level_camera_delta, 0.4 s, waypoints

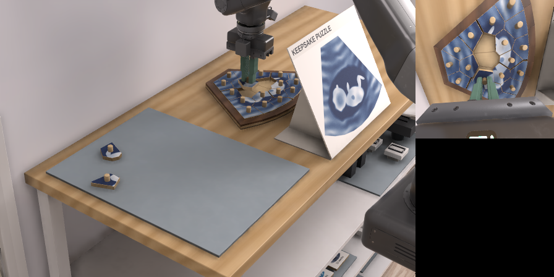R 111 816 1586, 0 100 0, 82 0 -57, 10. Base. Camera 874, 0 53 85, 100 -1 0

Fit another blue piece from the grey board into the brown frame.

R500504499500500500490 B500500500
